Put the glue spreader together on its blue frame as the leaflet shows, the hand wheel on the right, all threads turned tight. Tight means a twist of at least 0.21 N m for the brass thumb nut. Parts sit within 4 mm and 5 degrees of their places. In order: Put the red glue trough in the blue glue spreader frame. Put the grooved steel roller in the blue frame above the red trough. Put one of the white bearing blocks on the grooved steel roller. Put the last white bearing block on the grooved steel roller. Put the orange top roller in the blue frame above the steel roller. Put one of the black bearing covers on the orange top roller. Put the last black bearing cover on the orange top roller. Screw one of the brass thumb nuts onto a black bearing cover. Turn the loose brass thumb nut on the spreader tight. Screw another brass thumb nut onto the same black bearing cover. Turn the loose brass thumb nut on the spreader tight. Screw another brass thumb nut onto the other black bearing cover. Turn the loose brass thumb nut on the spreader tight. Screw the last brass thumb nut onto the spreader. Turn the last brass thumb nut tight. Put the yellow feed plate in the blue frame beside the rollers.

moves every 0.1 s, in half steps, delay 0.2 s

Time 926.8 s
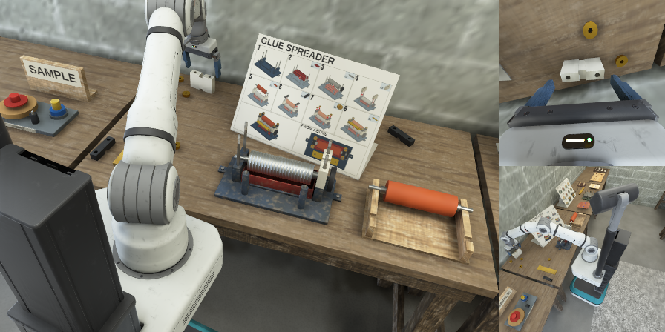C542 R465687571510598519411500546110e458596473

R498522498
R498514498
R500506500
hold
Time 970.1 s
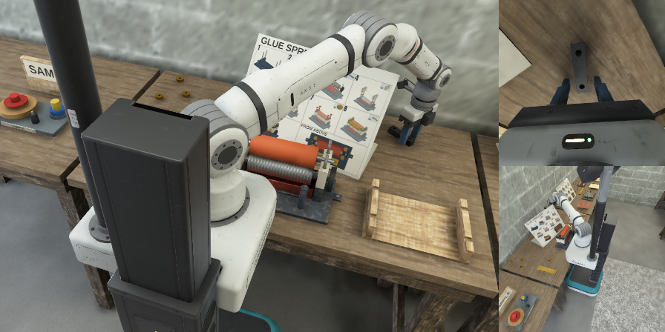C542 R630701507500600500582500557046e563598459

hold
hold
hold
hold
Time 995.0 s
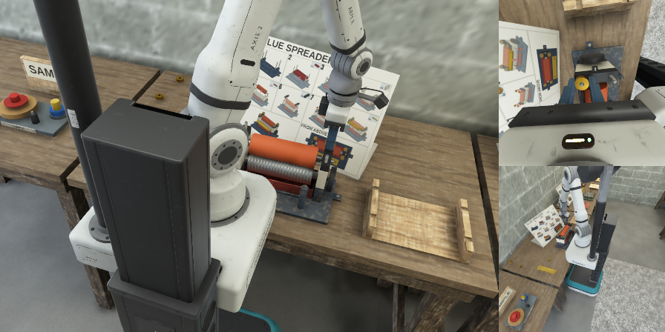C542 R555666454499600500460500409026e512531423

R500500500500620500500
R500500500500620500500
R502500500500620500500
R502500500500620500500
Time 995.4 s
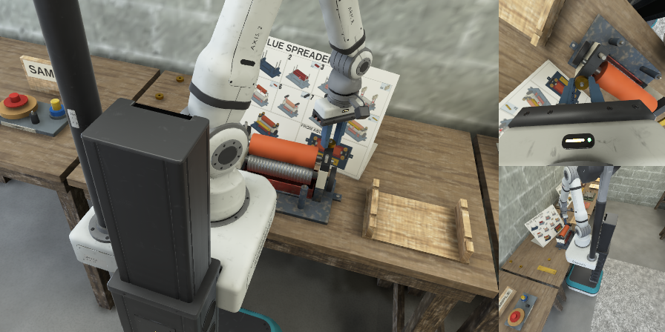C542 R555666454500600500405499470025e512531423

R502500500500620500500
R502500500500620500500
R502500500500620500500
R502500500500620500500
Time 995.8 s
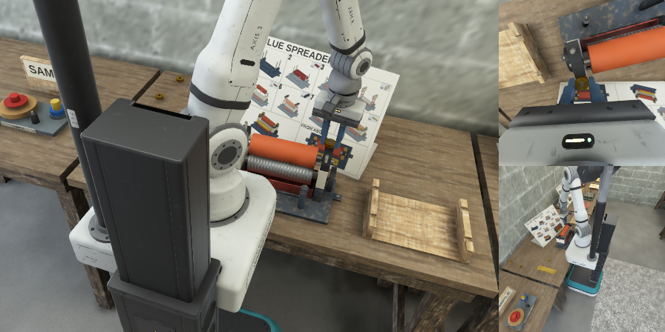C542 R555666454499600500414500552025e512531423

R502500500498620500500
R502500500498620500500
R502500500498620500500
R502500500500622500500
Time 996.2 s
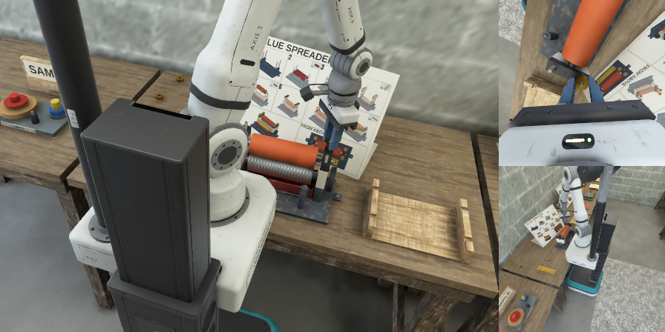C542 R555666454499600500482500598025e512531423

R502500500500622500500
R502500500500620500500
R502500498498620500500
R502500498498620500500
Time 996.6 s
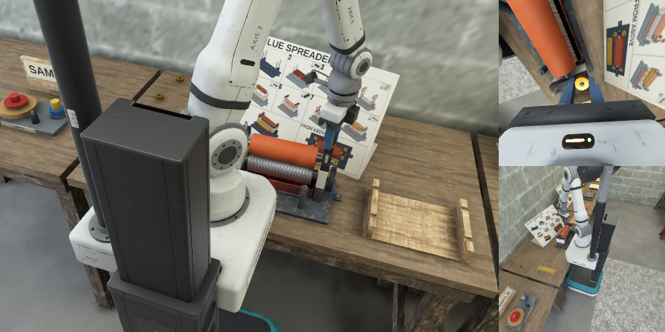C542 R555666454499600500563500578025e512531423

R502500498500620500500
R502500498500620500500
R502500498500620500500
R500500498500612500510
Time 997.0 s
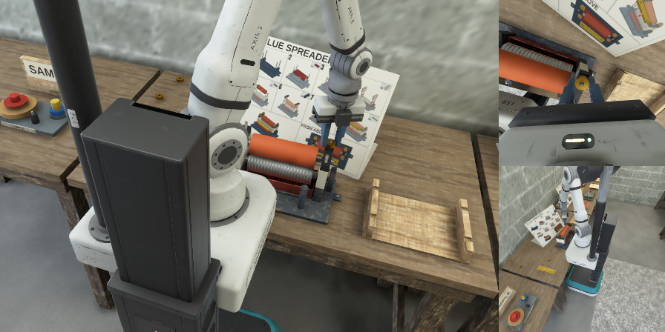C542 R555666454500600500600500505025e512531423

R500500500500574500509
R500500500500524500500
R500500500500460500500
R500500500500410500500
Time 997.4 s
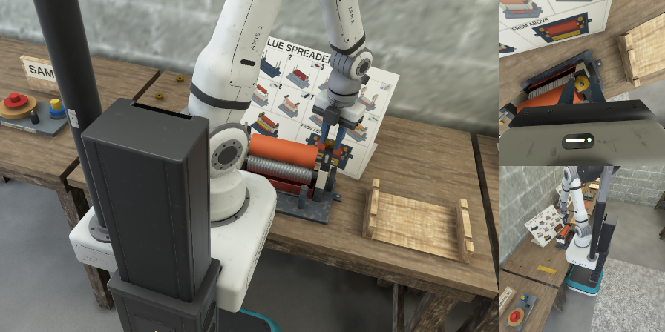C542 R555666454500600500576500436034e512531423

R500500498500384500500
R500500500500380500500
R500500500500380500500
R500500500500380500500
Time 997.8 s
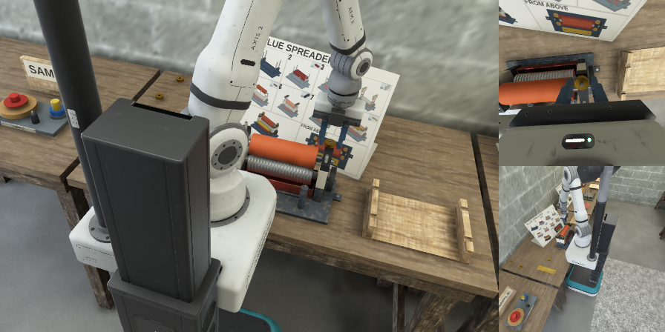C542 R555666454500600500598500481034e512531424

R500500500500380500500
R500498500500382500500
R500498500500380500500
R500500500500380500500
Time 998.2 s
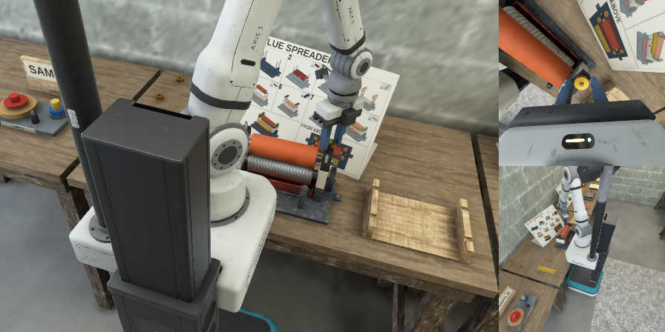C542 R555667454500600500579500561034e512531424

R500500500500380500500
R500500500500380502500
R500500500500380502500
R500500500500380500500
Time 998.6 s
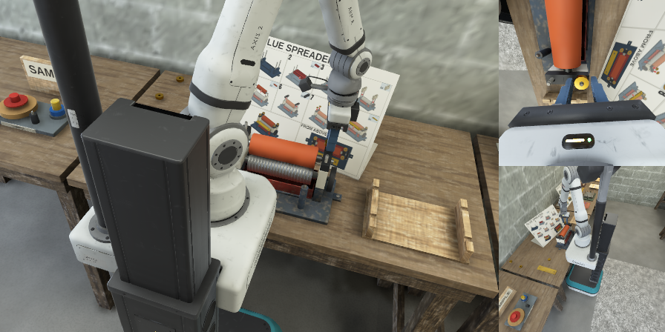C542 R555666454500600500506500600034e512531424

R500500500500380500500
R500500500500380500500
R500500500500382500500
R500500500502382500500
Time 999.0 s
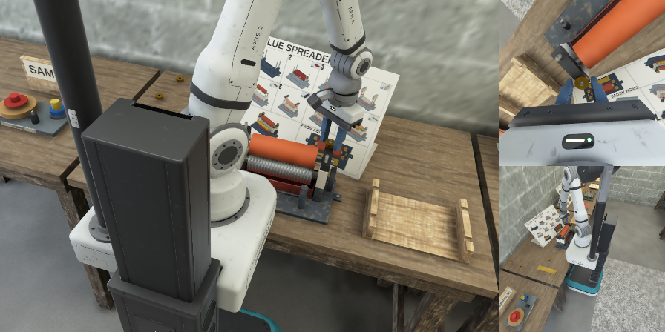C542 R555666454499600499422500563034e513531424

R500498498500380500500
R500500498500380500500
R500500500500380500500
R500500500500380500500
